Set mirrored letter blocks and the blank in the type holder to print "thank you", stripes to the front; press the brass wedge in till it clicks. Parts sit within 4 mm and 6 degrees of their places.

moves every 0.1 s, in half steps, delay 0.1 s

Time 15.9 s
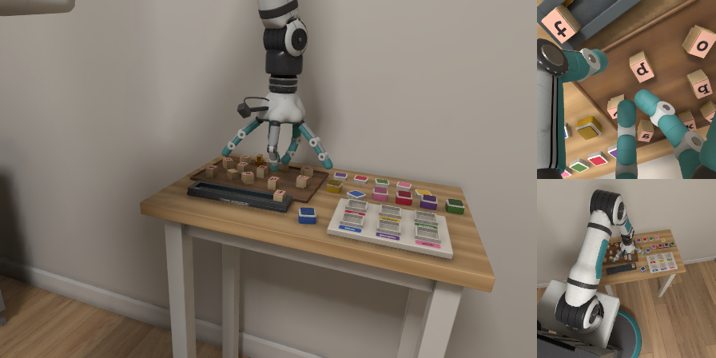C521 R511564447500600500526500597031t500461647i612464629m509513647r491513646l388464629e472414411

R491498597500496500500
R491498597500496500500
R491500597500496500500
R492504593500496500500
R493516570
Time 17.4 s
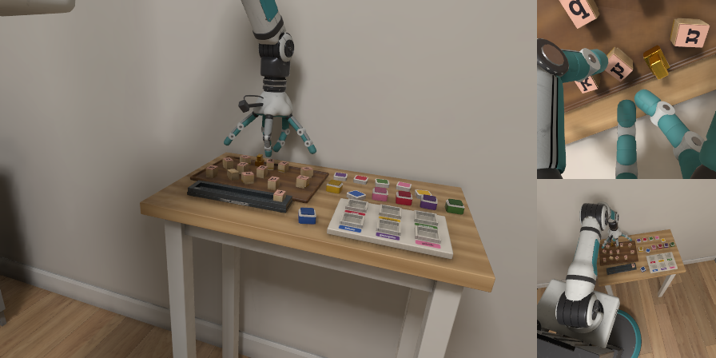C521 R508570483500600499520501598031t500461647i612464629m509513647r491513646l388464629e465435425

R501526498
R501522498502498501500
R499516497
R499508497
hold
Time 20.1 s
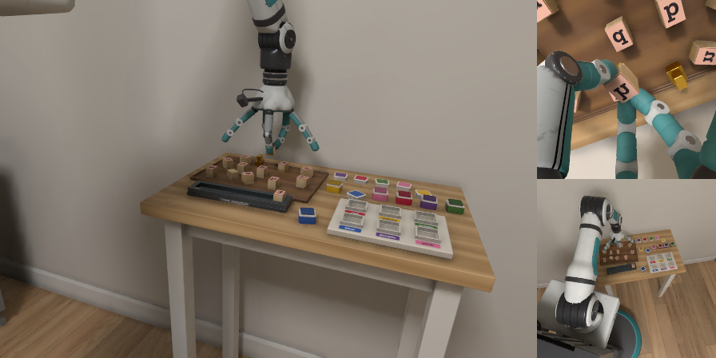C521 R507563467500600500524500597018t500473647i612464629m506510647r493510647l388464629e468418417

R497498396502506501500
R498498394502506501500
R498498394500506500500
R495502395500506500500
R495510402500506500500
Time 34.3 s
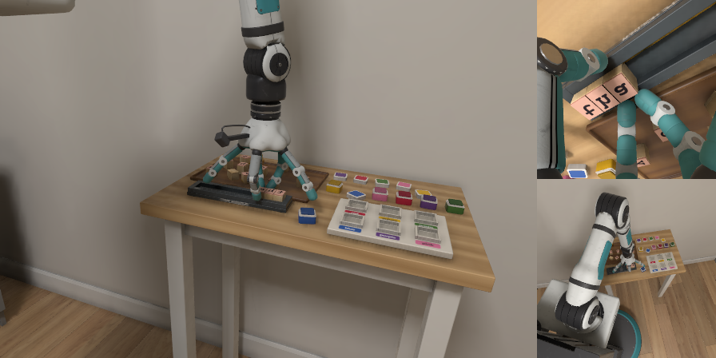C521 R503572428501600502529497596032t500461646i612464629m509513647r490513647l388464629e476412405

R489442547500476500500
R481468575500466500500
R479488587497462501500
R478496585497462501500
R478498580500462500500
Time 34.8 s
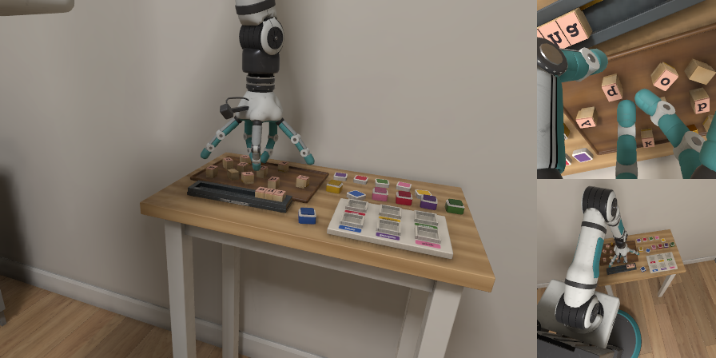C521 R498563446501600501500499600032t500461646i612464629m509513647r490513647l388464629e467409412

R480498577500462500500
R481498575500462500500
R481498575500462500500
R482498578500462500500
R481500579500462500500
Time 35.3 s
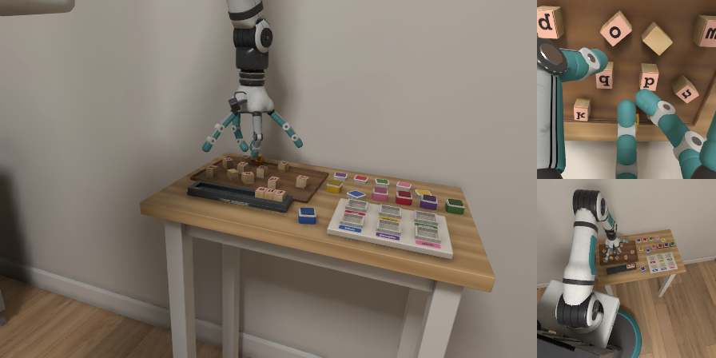C521 R493563468500600500465500594032t500461646i612464629m509513647r490513647l388464629e461415421

R480498586500462500500
R478502585500462500500
R483516569500468500500
R489528547500478500500
R493520524503488499500
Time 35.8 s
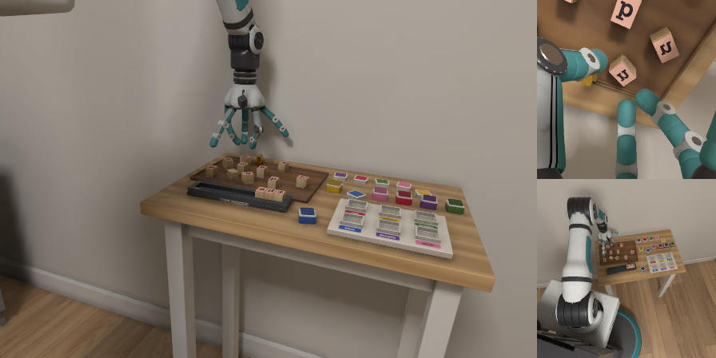C521 R488567488500600499438501578032t500461646i612464629m509513647r490513647l388464629e456427429

R499504506503496499500
hold
R500498496
hold
hold
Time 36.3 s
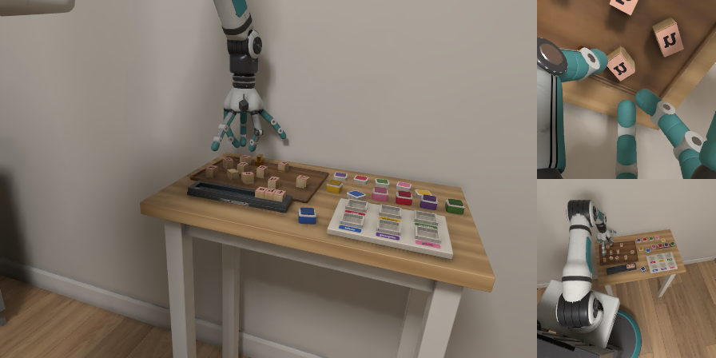C521 R488568489501600500437501577032t500461646i612464629m509513647r490513647l388464629e456428430

R499510497
R499522497
R499528497498500499500
R499526497
R499522497500500500500
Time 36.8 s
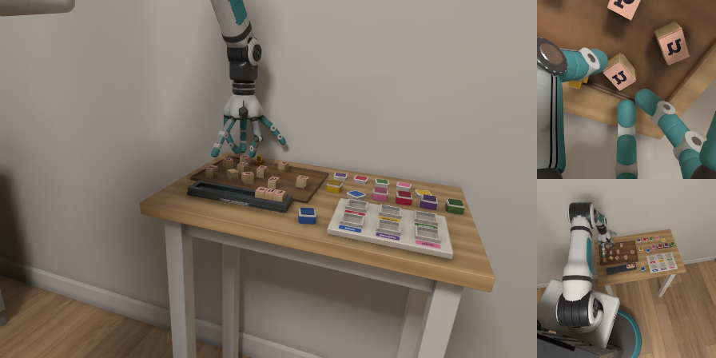C521 R488574489501600499437502577032t500461646i612464629m509513647r490513647l388464629e456433431

R501514498
R499508497
hold
hold
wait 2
Rt500507501m498497500r502497500
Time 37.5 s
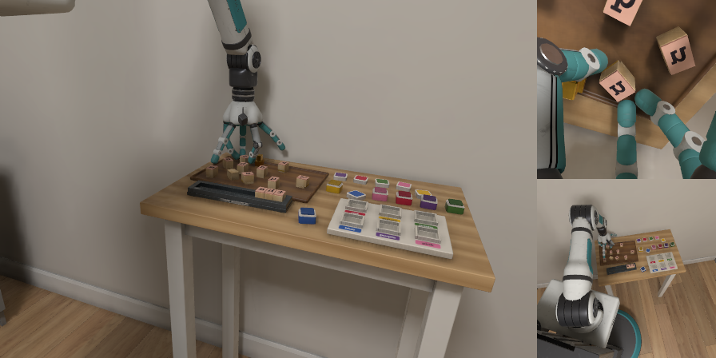C521 R488576489501600499437501577032t500461646i612464629m509513647r490513647l388464629e456435431

Rt500506502m497496499
Rt500507501m497495498r503496499
Rt500508499m496495497r504495498
Rm496495497r504495497
Rt500507498r504495497
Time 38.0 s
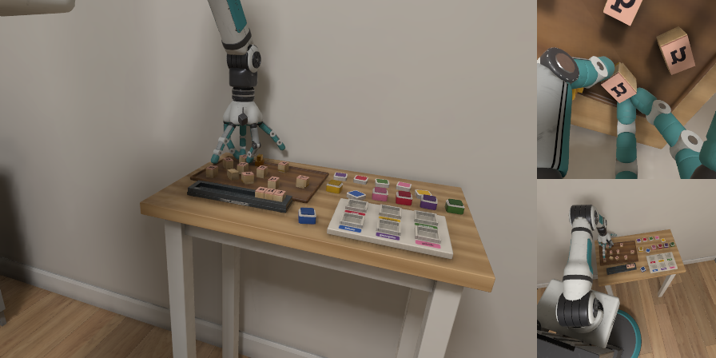C521 R488576489501600499437501577019t500470648i612464629m507509646r493509646l388464629e456435431

Rt500509498r504494497
Rt500512496m496496498
Rt500513495r505494496
Rt500514494m496495497
Rr504493496
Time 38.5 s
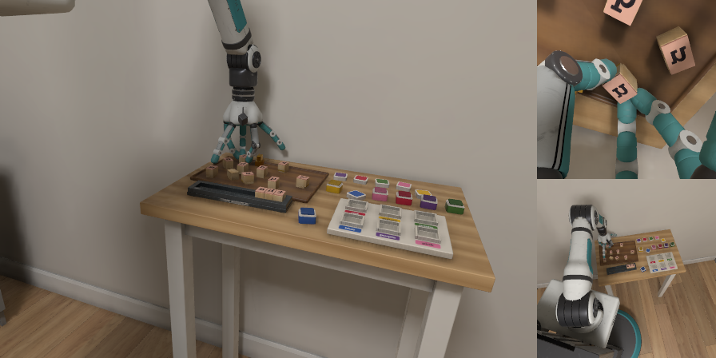C521 R488576489501600499437501577018t500473648i612464629m507510647r494510647l388464629e456435431

hold
R499492497
R500462496500504500500
R503434488500512500500
R506434455502524501500
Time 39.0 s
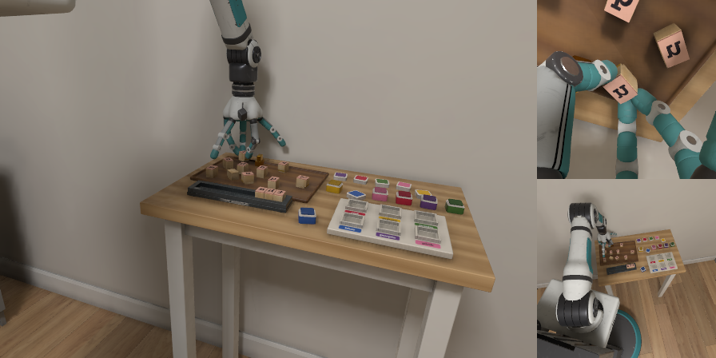C521 R488569488501600499440501580018t500473647i612464629m506510647r493510647l388464629e456429430

R511454418502536501500
R514476397499546502500
R515492393499550502500
R515500393500552500500
R515498393500552500500
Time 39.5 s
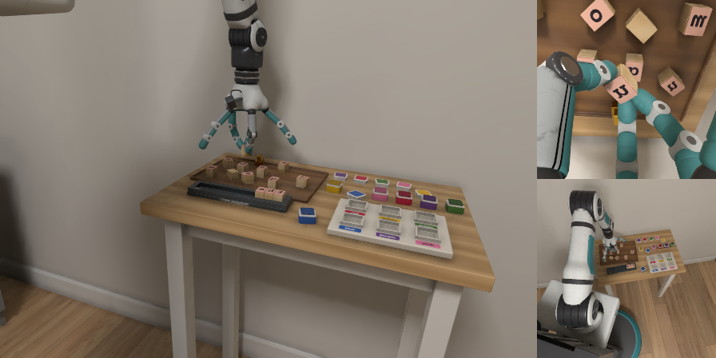C521 R492563460500600500482500598018t500473647i612464629m506510647r493510647l388464629e461413420

R516498391500552500500
R516498391502552501500
R513502392502548501500
R513508399500542500500
R511526427498530499500
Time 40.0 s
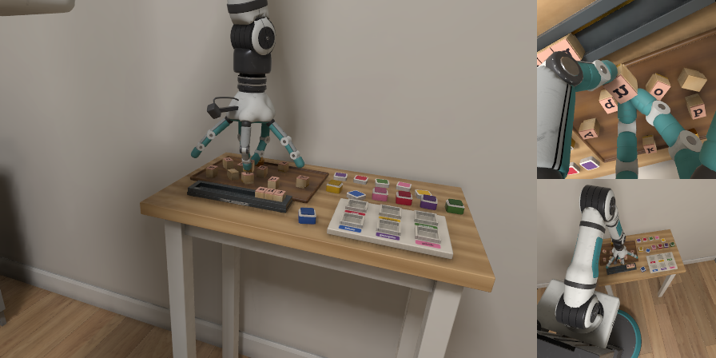C521 R496565432500600501526499597018t500473647i612464629m506510647r493510647l388464629e469406408

R506542459498518499500
R501534482500510500500
hold
hold
hold
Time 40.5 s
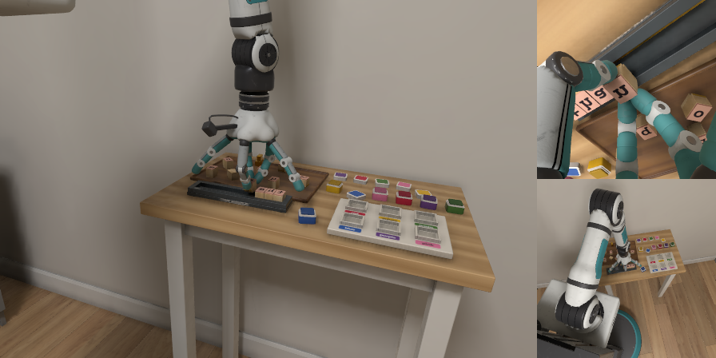C521 R496570429500600501532499595018t500473647i612464629m506510647r493510647l388464629e473411407

hold
R502502497501500498500
R503506495502500497500
R501508494
R502508497
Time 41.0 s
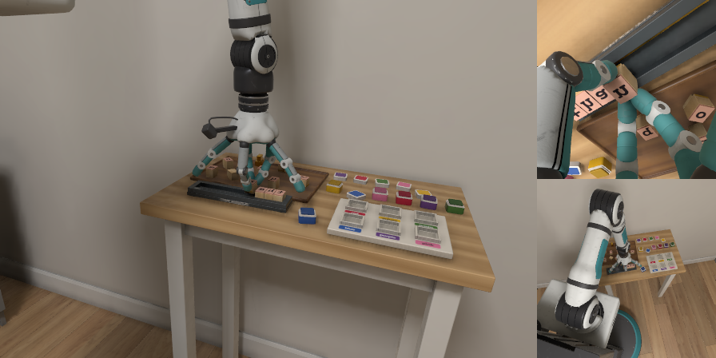C521 R497572429502600502532498595018t500473647i612464629m506510647r493510647l388464629e474411407

R503506499
R503506499
R501506498
R502506497
R502504497
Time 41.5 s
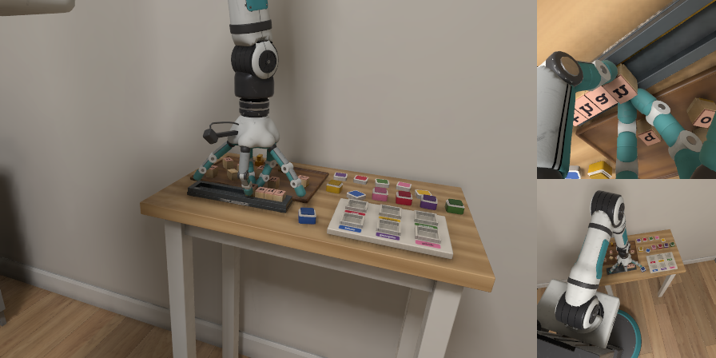C521 R498574429502600502532498595018t500473647i612464629m506510647r493510647l388464629e475414408

hold
R499500497
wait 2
Rt500495500m500501500r500499499
Rt500495498m502503500r498503500
Rt500495498r498503500
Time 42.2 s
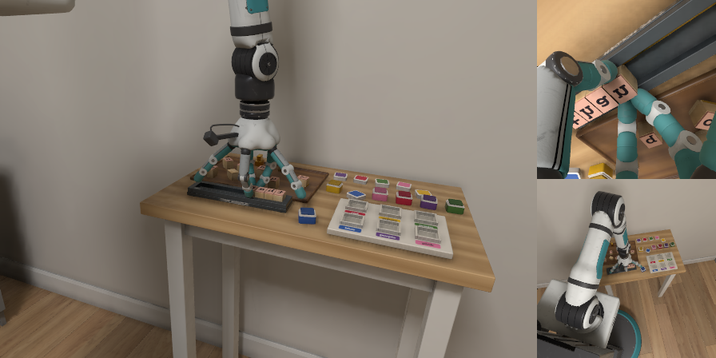C521 R498574429502600502532498595021t500471647i612464629m507511647r493511647l388464629e475414408

Rt500494498
Rt500490501r499501500
Rt500493501m501500500
Rt500497501
hold
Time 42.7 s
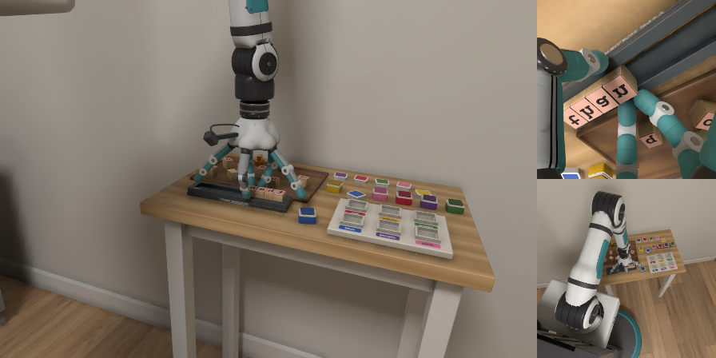C521 R498574429502600502532498595031t500461646i612464629m509513647r491513647l388464629e475414408

Rt500501500
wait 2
R502464504
R508434514500502500500
R519440546500504500500
R530468578499506502500
R538486597497508501500
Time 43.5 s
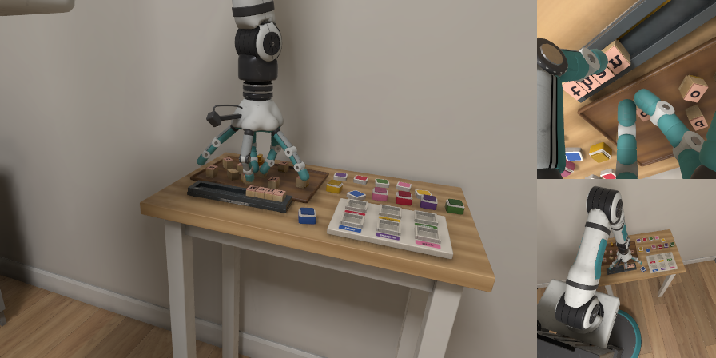C521 R501564436502600502534498594031t500461646i612464629m509513647r491513647l388464629e470408408

R540496601497510501500
R540498601499510502500
R539498600499510502500
R540498598499510502500
R537502594500510500500
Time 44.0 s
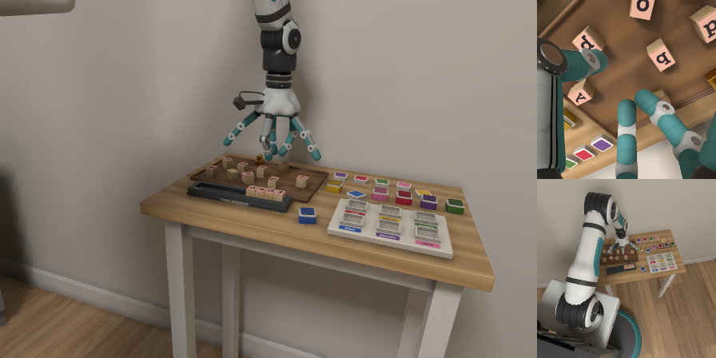C521 R511563464500600499543501591031t500461646i612464629m509513647r491513647l388464629e470422418

R529516573
R518528548502504501500
R510520522
R504506505
hold
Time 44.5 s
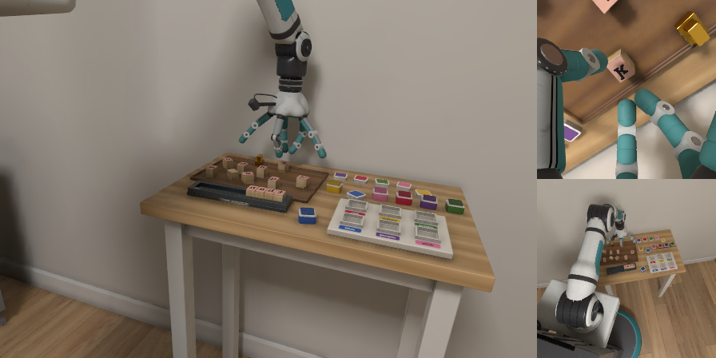C521 R517568478499600498547502588031t500461646i612464629m509513647r491513647l388464629e470435422

hold
R499508497
R499522497501502498500
R500528496
R500526496
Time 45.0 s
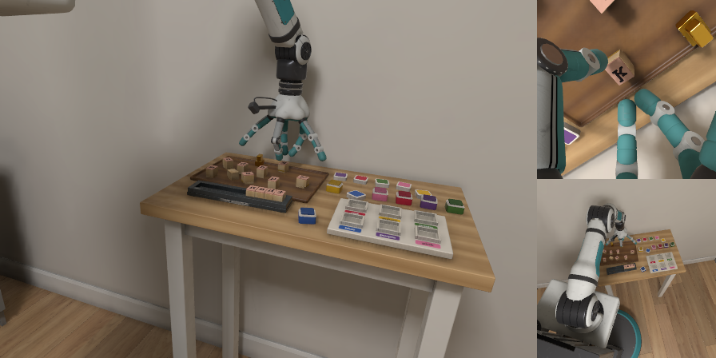C521 R517571478500600499547501588031t500461646i612464629m509513647r491513647l388464629e470438422

R501522498
R501516498
R499508497
hold
R499498497
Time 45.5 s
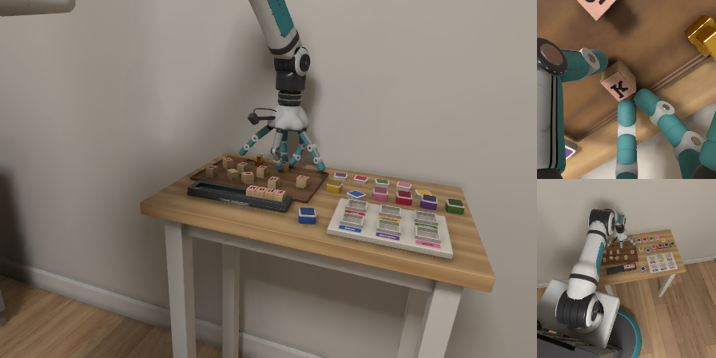C521 R517576478500600499547501588031t500461646i612464629m509513647r491513647l388464629e471442422

hold
Rt500506501m498497500r502496500
Rm497496499r503495498
Rt500507501m497495498r503495498
Rt500508499m496494497r504494497
Rm496495497r504495497
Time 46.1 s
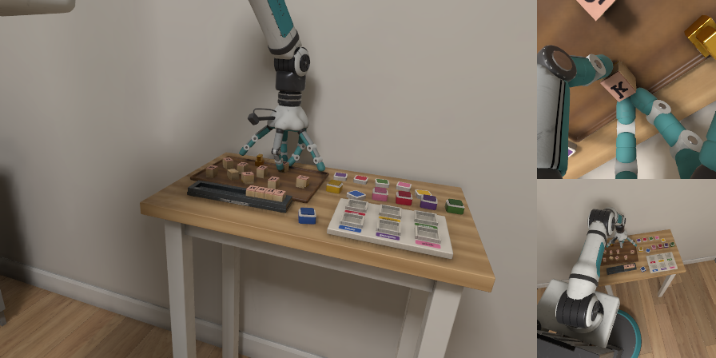C521 R517576478500600499547501588019t500469648i612464629m507509646r493508646l388464629e471442422

Rt500508498m496495497r504495497
Rt500510497m496495497r505495496
Rt500511497m495495497
Rt500512496
Rt500514495
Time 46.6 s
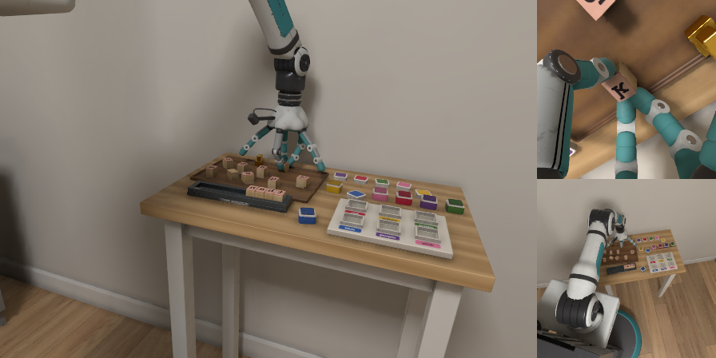C521 R517576478500600499547501588017t500472648i612464629m506509646r494509646l388464629e471442422

Rt500514494m495494496r505494496
hold
hold
R499464497
R498432492500498500500
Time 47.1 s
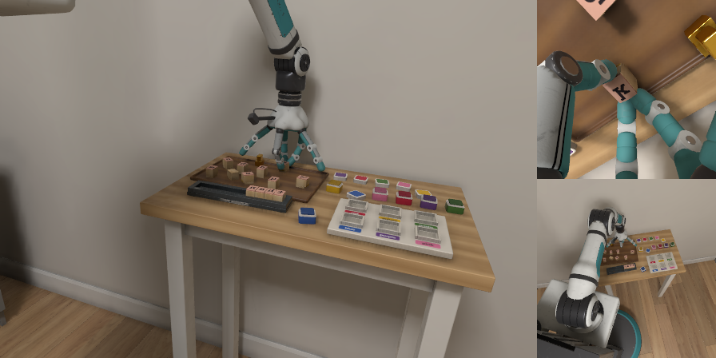C521 R517574478500600499547501588018t500473647i612464629m506510647r493510647l388464629e470439422

R484426468500496500500
R468444439500494500500
R459468420502492501500
R454488412502490501500
R452498409500490500500
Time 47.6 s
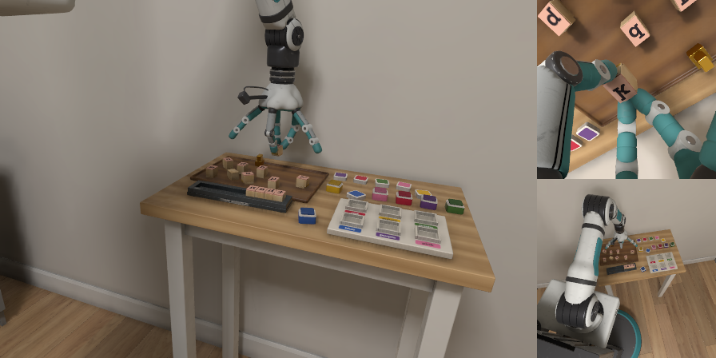C521 R509562463500600501542499591018t500473647i612464629m506510647r493510647l388464629e468417416

R452498409500492500500
R451498406500492500500
R451500406500492500500
R452504409500492500500
R457514416500492500500
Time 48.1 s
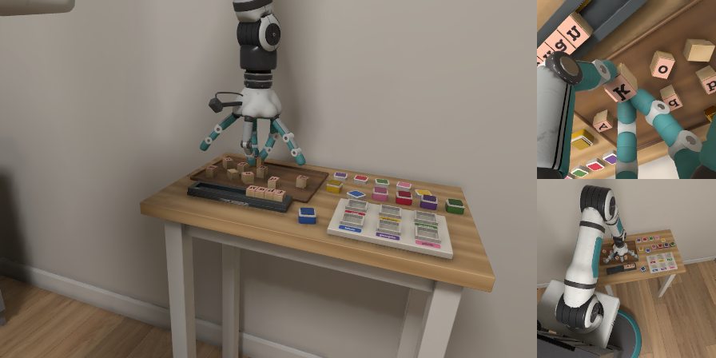C521 R496562438501600501534498594018t500473647i612464629m506510647r493510647l388464629e468405409

R470534445
R486548473499498502500
R496534491
R500512496
hold
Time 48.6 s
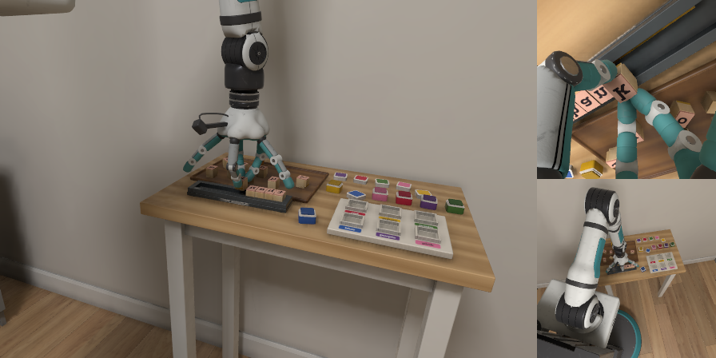C521 R492570431500600501532499595018t500473647i612464629m506510647r493510647l388464629e471410409

hold
hold
R501502498501498498500
R502506497503496499500
R503508495
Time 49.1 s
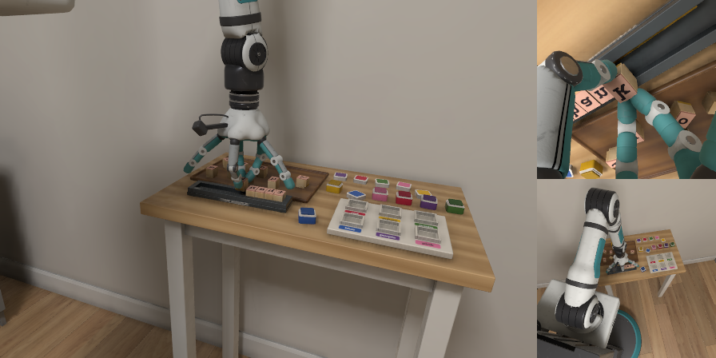C521 R492571431501600502531498595018t500473647i612464629m506510647r493510647l388464629e471410409

R504508498
R503506499
R501506498
R501506498
R501506498
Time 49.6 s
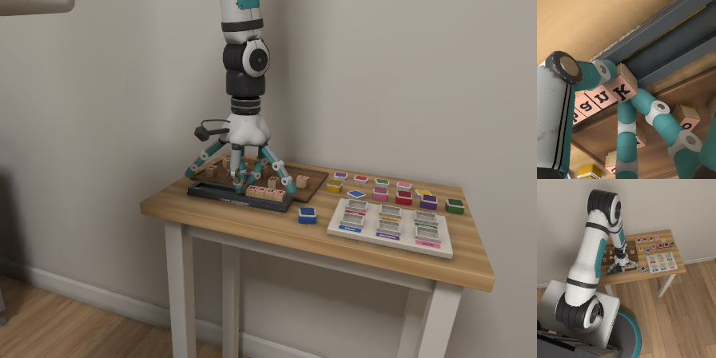C521 R493573431501600502530498595018t500473647i612464629m506510647r493510647l388464629e472413410

R502504497
R502502497
hold
hold
Rt500493500m502502500r499502500
Rt500495498m502503500r498503500
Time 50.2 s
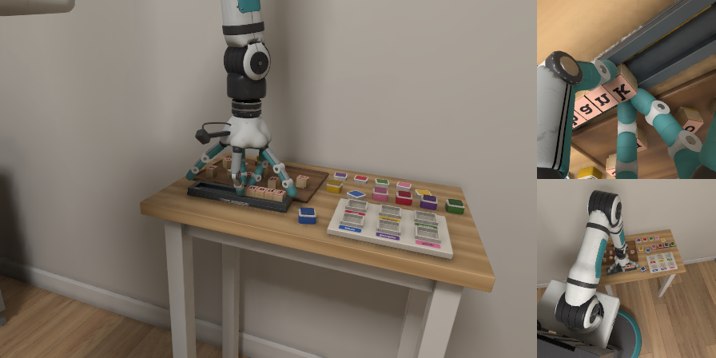C521 R493574430501600502530498595019t500472647i612464629m507510647r493510647l388464629e473413410

Rt500495498m502503500r498503500
Rt500494498m502503500r498503500
Rt500491501m501501500r499501500
Rt500494501
Rt500498501
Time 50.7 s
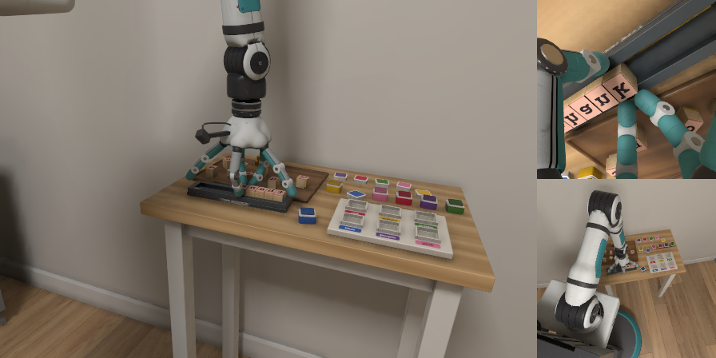C521 R493574430501600502530498595032t500461646i612464629m509513647r491513646l388464629e473413410

hold
hold
R499474497500492500500
R498452499500482500500m501500500
R497452505500466500500
R495466513500450500500
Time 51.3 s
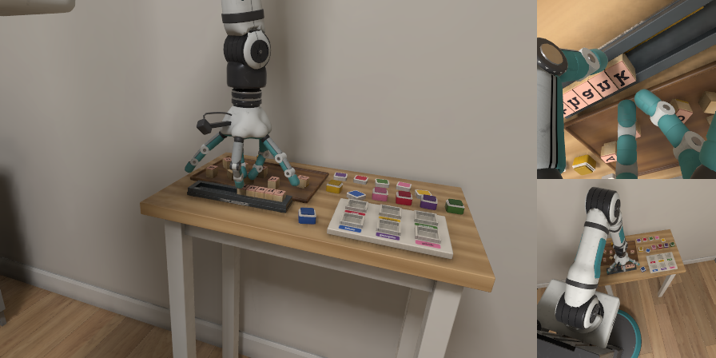C521 R493567431501600502517498599032t500461646i612464629m510513647r491513646l388464629e470407408

R492478518498442499500
R491484523498440499500
R488490523499440502500
R488494523499442502500
R491496523498442499500
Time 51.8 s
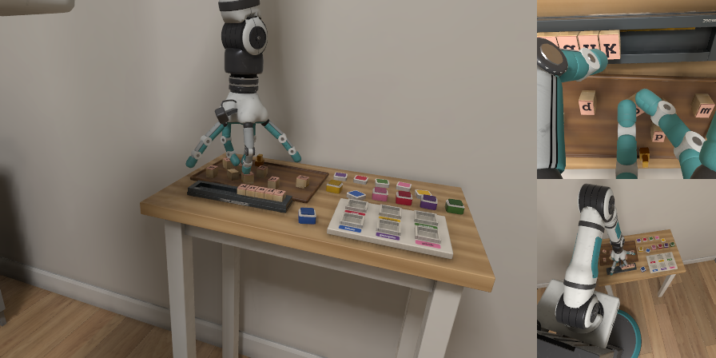C521 R490563437499600501462499593032t500461646i612464629m510513647r491513646l388464629e466405410

R491496523500440500500
R489498522500442500500
R489498522500442500500
R489498522501442498500
R489498522501442498500
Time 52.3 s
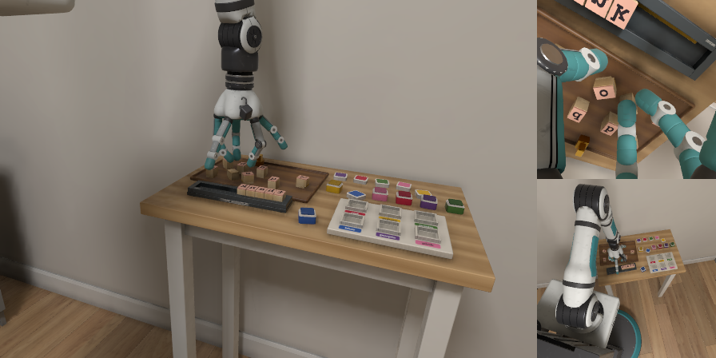C521 R488563444500600500419500559032t500461646i612464629m510513647r491513646l388464629e463406414

R489500522500442500500
R491498523498442499500
R491498523501442498500
R489498522501442498500
R488500523501442498500
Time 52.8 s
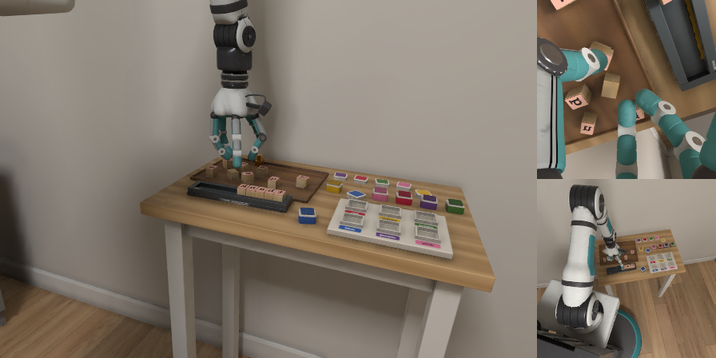C521 R485563451501600500400501508032t500461646i612464629m510513647r491513646l388464629e460407417

R490500524500442500500
R487504525500442500500
R488508523501444498500
R493516517501454498500
R496520507500466500500
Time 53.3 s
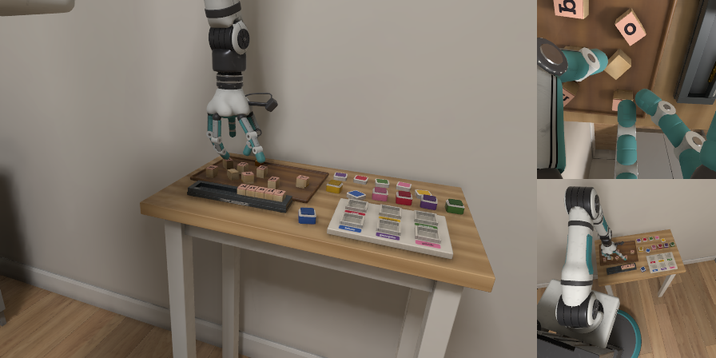C521 R482566458502600501410502457032t500461646i612464629m510513647r491513646l388464629e457411421

R500514500502480501500
hold
hold
hold
R499512497
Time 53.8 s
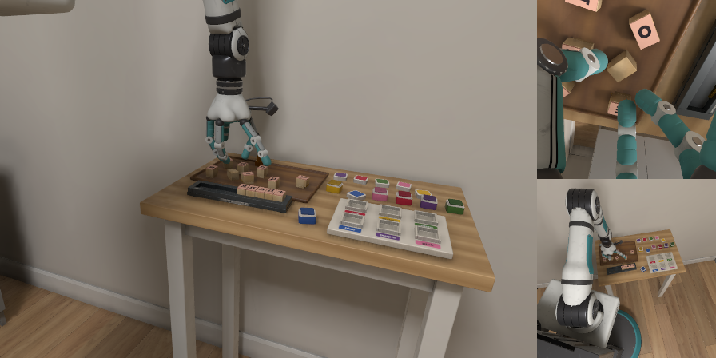C521 R482568458501600501414502449032t500461646i612464629m510513647r491513646l388464629e458412421

R498526496501502498500
R498532496
R499530497
R499526497
R499518497
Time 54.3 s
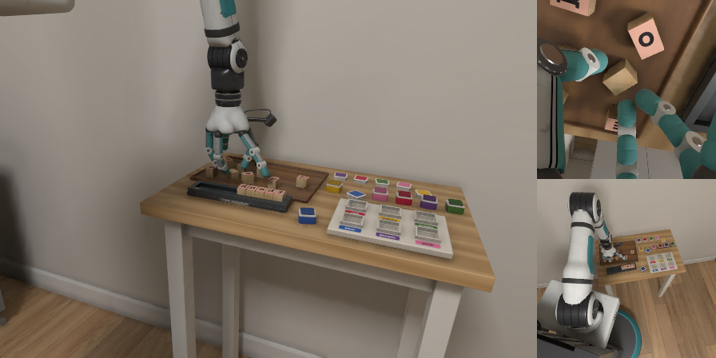C521 R482576458502600501413503450032t500461646i612464629m510513647r491513646l388464629e459419424

R499510497
hold
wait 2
Rt500504502m497496499r502496499
hold
Rt500505502m497496499r503496499
